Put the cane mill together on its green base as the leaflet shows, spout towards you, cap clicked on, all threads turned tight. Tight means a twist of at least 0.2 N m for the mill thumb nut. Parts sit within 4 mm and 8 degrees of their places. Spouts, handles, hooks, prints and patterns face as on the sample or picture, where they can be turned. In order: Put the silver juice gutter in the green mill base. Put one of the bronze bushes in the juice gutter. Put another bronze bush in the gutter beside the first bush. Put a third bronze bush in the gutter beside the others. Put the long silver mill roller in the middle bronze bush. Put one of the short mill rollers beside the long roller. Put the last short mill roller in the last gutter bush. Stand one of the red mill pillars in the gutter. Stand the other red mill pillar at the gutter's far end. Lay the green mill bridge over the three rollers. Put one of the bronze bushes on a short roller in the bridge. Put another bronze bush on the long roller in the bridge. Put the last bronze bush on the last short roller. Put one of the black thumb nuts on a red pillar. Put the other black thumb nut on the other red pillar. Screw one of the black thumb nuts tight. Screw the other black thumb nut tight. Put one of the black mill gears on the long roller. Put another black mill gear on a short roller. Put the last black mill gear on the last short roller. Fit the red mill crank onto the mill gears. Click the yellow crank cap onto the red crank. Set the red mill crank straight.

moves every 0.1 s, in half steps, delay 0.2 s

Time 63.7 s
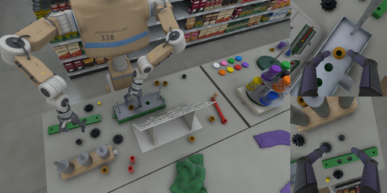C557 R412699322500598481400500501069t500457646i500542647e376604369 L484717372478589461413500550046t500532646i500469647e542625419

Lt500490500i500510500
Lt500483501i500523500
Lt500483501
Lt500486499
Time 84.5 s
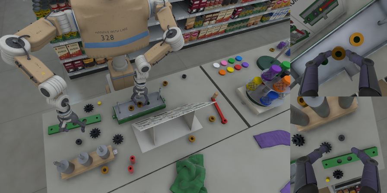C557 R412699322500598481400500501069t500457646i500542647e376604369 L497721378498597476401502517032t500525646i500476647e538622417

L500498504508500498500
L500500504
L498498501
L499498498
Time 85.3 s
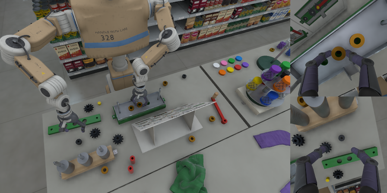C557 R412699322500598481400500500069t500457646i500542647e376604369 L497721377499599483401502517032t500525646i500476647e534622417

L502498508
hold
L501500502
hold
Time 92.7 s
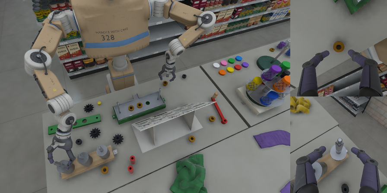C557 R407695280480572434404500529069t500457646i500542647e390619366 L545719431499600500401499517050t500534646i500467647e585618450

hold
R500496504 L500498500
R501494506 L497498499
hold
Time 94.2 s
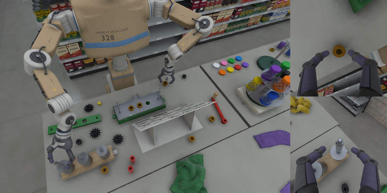C557 R407695281480572434404500529069t500457646i500542647e390619366 L545728430501600501401501517050t500534646i500467647e583624447

hold
hold
Lt500488500i500513500
hold
Lt500492500i500509500
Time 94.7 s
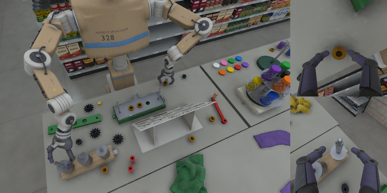C557 R407695281480572434404500529069t500457646i500542647e390618366 L545729430501600500401501517045t500531646i500469647e583625447

Lt500498499i500504498
Lt500494497i500510496
Lt500490496i500516494
Li500515495
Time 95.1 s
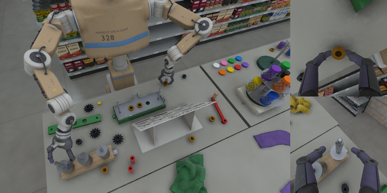C557 R407695281480572434404500529069t500457646i500542647e390619366 L545729430501600500401501517033t500525646i500476647e583625447

Lt500488496i500516495
Lt500488497
hold
hold
L489474501498500501500
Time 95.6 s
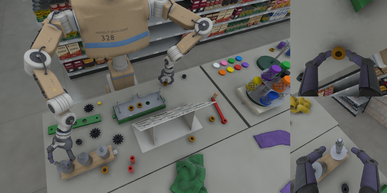C557 R407695281480572434404500529069t500457646i500542647e390618366 L545729430501600500401501517032t500524646i500476646e583625447

L477452499
L447448490496500500500
L420460478494500501500
L408464466494500501500
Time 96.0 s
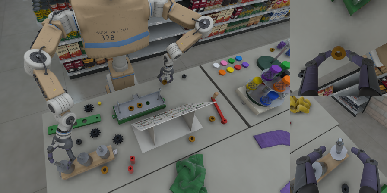C557 R407695281480572434404500529069t500457646i500542647e390618366 L540722429500600498401500517031t500524646i500476646e581621444

L410464456496500500500
L417464448496500500500e423474435
L422462440496502500500
L431464435496502500500
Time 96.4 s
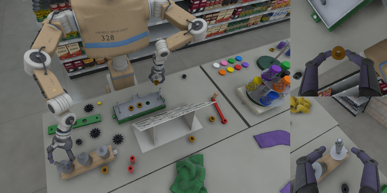C557 R407695280480572434404500529069t500457646i500542647e390619366 L522715419500600495401501517032t500524646i500476646e566618430

L440466428494502501500
L450474418494500501500
L463484411494500501500
L484504408492500502500
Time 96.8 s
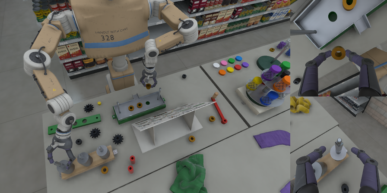C557 R407695281480572434404500529069t500457646i500542647e390618366 L509709404500600492402501518031t500524646i500476646e553613423

L504522411492500502500
L523536433491498500500
L530540454
L522528479
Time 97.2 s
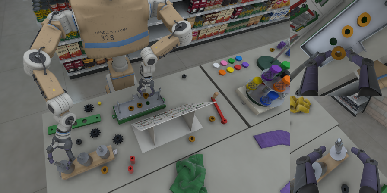C557 R407695280480572434404500529069t500457646i500542647e390618366 L508713386499599488401502517032t500524646i500476646e548616420

hold
hold
L502498504497500499500
hold
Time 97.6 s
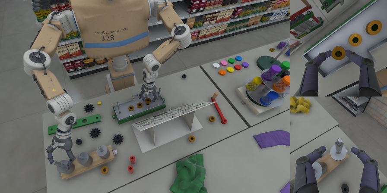C557 R407695280480572434404500529069t500457646i500542647e390618366 L511717383500599486401502517032t500524646i500476646e548619420

hold
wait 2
L501496506
hold
hold
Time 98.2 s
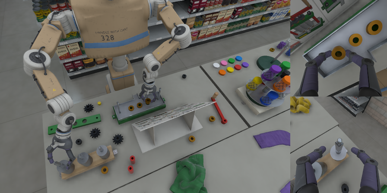C557 R407695280480572434404500529069t500457646i500542647e390618366 L511717383500599485401502517032t500524646i500476646e548619420

L502496504
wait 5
L501504502500500504500
L501510502498500505500
L502512504
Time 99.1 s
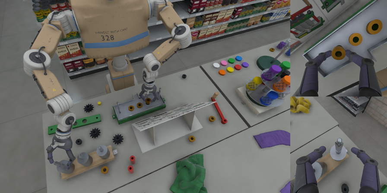C557 R407695280480572434404500529069t500457646i500542647e390618366 L511717383499599486401501517032t500524646i500476646e549619420

L500508504499500503500
L501504506
L503502510
L501500506506500499500
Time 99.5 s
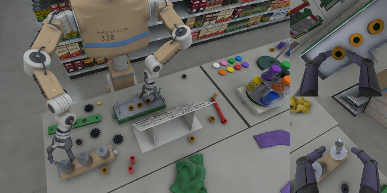C557 R407695280480572434404500529069t500457646i500542647e390618366 L511720383497599485401499516032t500524646i500476646e550621421

L500500500512500498500
L500500496516500496500
L501500497517500498500
L500498500514500497500
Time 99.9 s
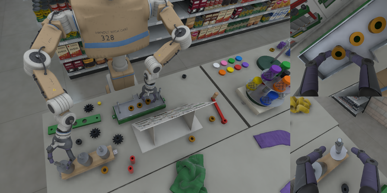C557 R407695280480572434404500529069t500457646i500542647e390618366 L511721383498600492401500516032t500524646i500476646e546622420

L500498504508500498500
L500498504504500498500
L499500503
L499498498
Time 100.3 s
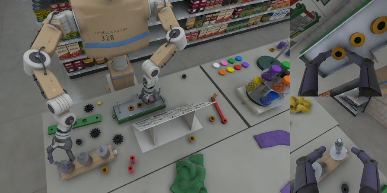C557 R407695280480572434404500529069t500457646i500542647e390618366 L511721383500600499401500516032t500524646i500476646e542622418

L501498497
L504498500
L506498506
L504498507
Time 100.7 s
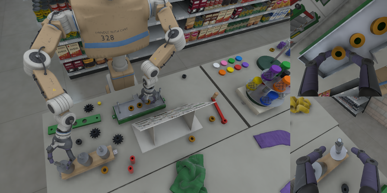C557 R407695280480572434404500529069t500457646i500542647e390618366 L511721383500600500401500516031t500524646i500476646e541622418

L502498508
L500500504
hold
hold
